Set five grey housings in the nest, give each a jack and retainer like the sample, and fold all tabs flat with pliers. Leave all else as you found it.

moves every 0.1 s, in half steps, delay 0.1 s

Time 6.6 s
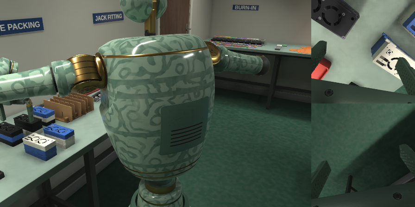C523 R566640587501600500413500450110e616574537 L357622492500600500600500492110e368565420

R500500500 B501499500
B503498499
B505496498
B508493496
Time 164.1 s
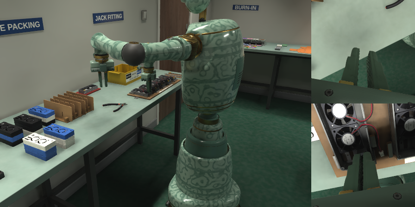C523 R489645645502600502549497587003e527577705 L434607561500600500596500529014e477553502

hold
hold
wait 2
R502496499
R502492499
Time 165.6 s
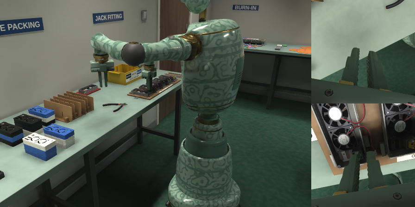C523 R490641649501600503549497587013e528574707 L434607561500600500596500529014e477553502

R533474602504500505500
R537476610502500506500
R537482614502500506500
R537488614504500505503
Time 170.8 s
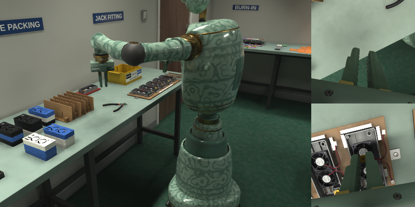C523 R516637729486598510549498587010e593562741 L434607561500600500596500529014e477553502

R465496382495498494500
R463496383495498494500
R463496383495500494500
R464494385495500494500e401508471
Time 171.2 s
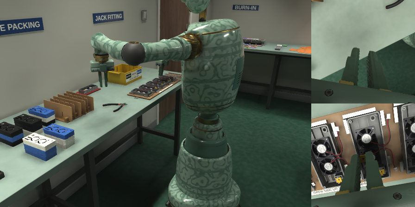C523 R508636704490599507549499587010e575564739 L434607561500600500596500529014e477553502

R464494385495500494500e399506461
R464498385495500494500e400510452
R465504382495500494500
R464510385495500496500
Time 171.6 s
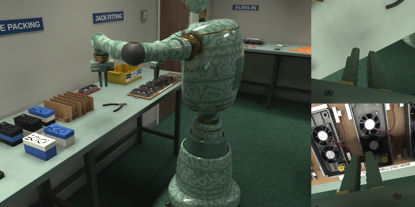C523 R500636678495600504549499587010e552566731 L434607561500600500596500529014e477553502

R464514385495500496500
R466520391495500496500
R468522399496500495500
R475520426
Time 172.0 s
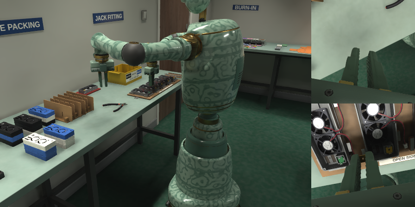C523 R492639654499600501549500587010e534572716 L434607561500600500596500529014e477553502

R485514454497500500500
R494508482
R498502497
hold
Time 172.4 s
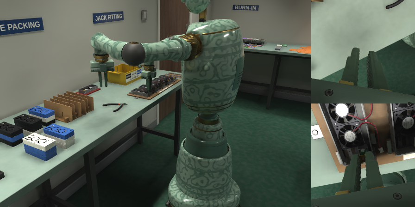C523 R489642645500600500549500587010e527575706 L434607561500600500596500529014e477553502

hold
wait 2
R503504500
R504508499503498500500
R504510499
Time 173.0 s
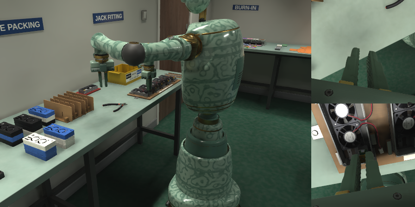C523 R489643645500600500549500587010e527575706 L434607561500600500596500529014e477553502

R503508500501500502500
R501506502
R498504501
R498504501
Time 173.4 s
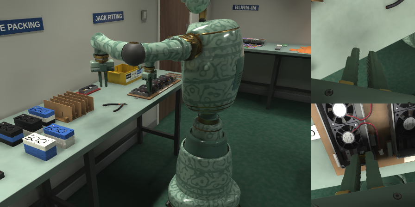C523 R489645645500600501549500587010e527576706 L434607561500600500596500529014e477553502

R500504500
R500504500
R500506500
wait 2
R500502500
R501498502
R504490509501500502500
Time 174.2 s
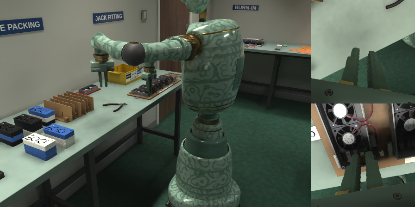C523 R489645645500600501549499587010e527576706 L434607561500600500596500529014e477553502

R508480521
R516476548501500502500
R524476577502500503500
R531478596502500503500
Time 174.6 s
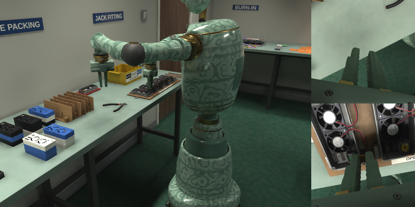C523 R491641653498600502549499587010e530574711 L434607561500600500596500529014e477553502

R537478607504500505500
R537484610504500505500
R537490610504500505500
R537496610
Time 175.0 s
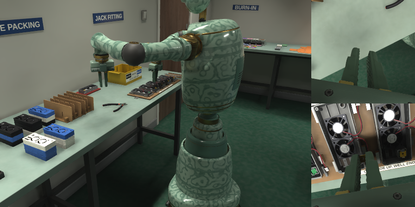C523 R499637676494600504549500587010e546568727 L434607561500600500596500529014e477553502

R535500611504500505500
R535502611504500505500
R537502610504500505500
R536502613504500505500
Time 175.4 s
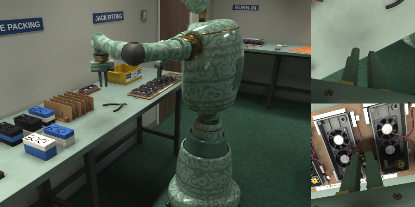C523 R507637700491599506549500587010e567566737 L434607561500600500596500529014e477553502

R535502611505500504500
R535504611505500504500
R534504609505500506500
R535504611505500506500
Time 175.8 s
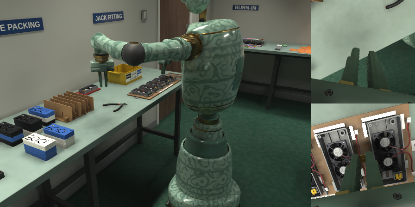C523 R514638724487599508548499588010e586564741 L434607561500600500596500529014e477553502

R536504613504500505500
R534510609504502505500e548490497
R534516609504502505500
R534520609505500506500
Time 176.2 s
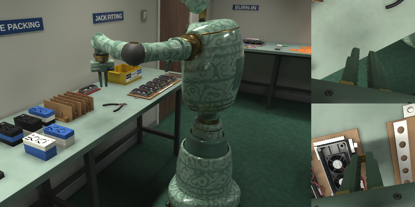C523 R522640748484598511549499587010e599562741 L434607561500600500596500529014e477553502

R534526607505500506500
R529528593504500505500
R524530577502500503500
R515526546502500503500
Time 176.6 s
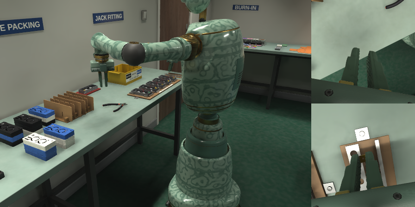C523 R529646770480597512549499587010e603563740 L434607561500600500596500529014e477553502

R505520521
R502510506
hold
hold
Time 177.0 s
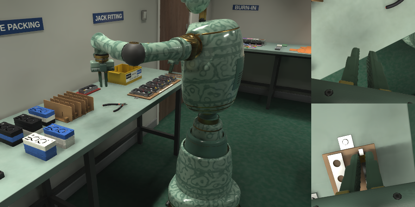C523 R531650775479597513549498587010e602565740 L434607561500600500596500529014e477553502

hold
hold
R500498500500500500510
hold
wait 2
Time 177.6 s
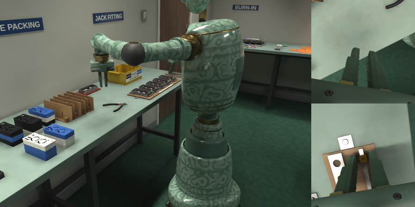C523 R531650775479597513549498587020e602565740 L434607561500600500596500529014e477553502

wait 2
R500494497
R500488497
R502476499
R501468502
R501468502501500502500
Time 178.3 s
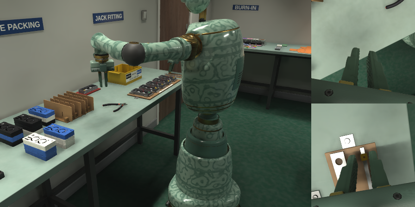C523 R531648774479597513549498587020e603564740 L434607561500600500596500529014e477553502

R502476499502500503500
R502486499
hold
hold
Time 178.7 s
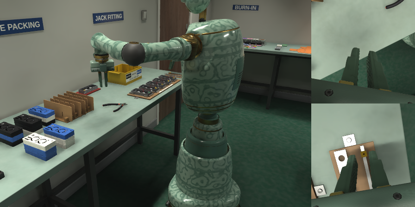C523 R531642774478596515549498587020e606563740 L434607561500600500596500529014e477553502

hold
R500504500
R500512500498500501500
R500522500497500500500
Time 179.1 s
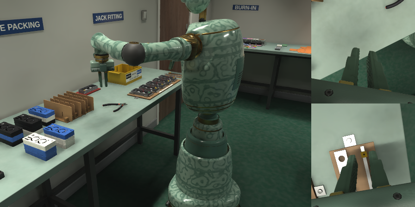C523 R531642774478596514549498587020e606563740 L434607561500600500596500529014e477553502

R502528499497500500500
R503526500
R500522500
R500516500
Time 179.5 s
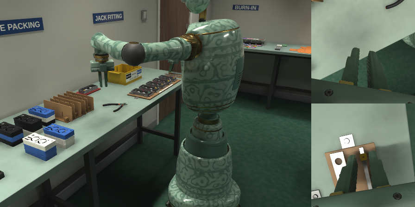C523 R531648774478597513549500587020e604564740 L434607561500600500596500529014e477553502

R500510500
hold
hold
R502500499500500500480
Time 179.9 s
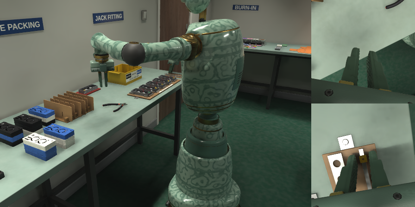C523 R531650774478597513549500587020e603565740 L434607561500600500596500529014e477553502

hold
hold
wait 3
R500494500
R500488500
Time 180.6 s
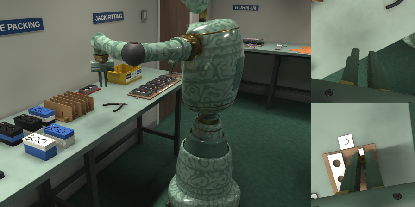C523 R531650774478597513549500587010e603565740 L434607561500600500596500529014e477553502

R497480490
R493472473499500498500
R483468443498500497500
R474468415496500495500
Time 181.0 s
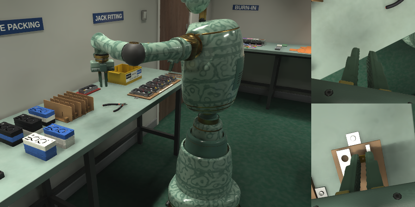C523 R529645770478597513549500587010e604564740 L434607561500600500596500529014e477553502

R468470397496500495500e490486503
R465472386495500494500
R464478385495500494500
R465484382495500494500
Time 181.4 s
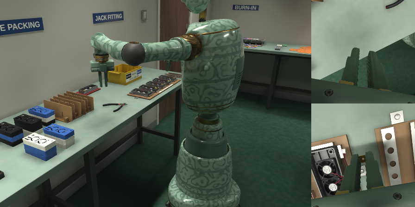C523 R522639748482598511549500587010e602562740 L434607561500600500596500529014e477553502

R465490382495498494500
R465494382497498492500
R465496382497500492500
R465496382495500494500e412504493
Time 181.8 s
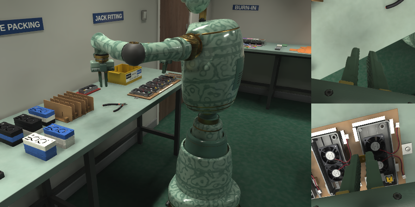C523 R514637723487599508548499587010e590563741 L434607561500600500596500529014e477553502

R464496385495500494500e405500486
R464494385495500494500
R463494383495500494500
R463496383496500495500
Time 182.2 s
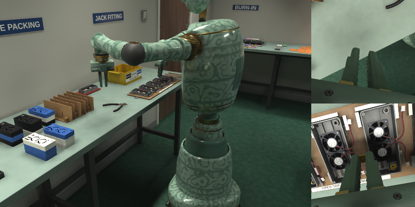C523 R506636697492600505549499587010e570564738 L434607561500600500596500529014e477553502

R464498385496500495500
R466502383495498494500
R464508385495498494500
R464514387496500495500
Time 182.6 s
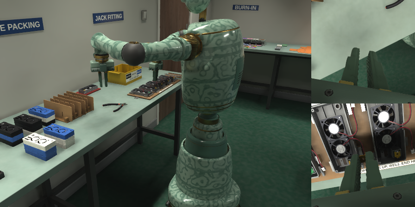C523 R498637672496600503548499588010e547567728 L434607561500600500596500529014e477553502

R466520391496500495500
R469522398496500495500
R478518427
R486514458
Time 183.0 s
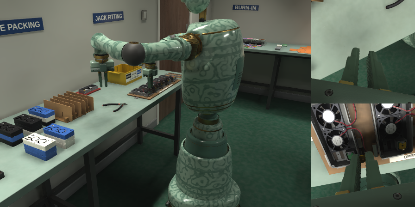C523 R491641649501600501548499588010e530573711 L434607561500600500596500529014e477553502

R494508482
hold
R500500500
hold
hold
